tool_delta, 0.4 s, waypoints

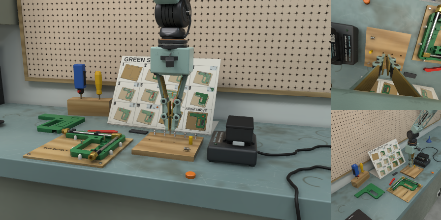R 21 271 929, 0 100 1, -97 -1 26, 4. Camera 349, 0 24 97, 100 -1 0

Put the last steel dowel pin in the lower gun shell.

R502636491501501500496
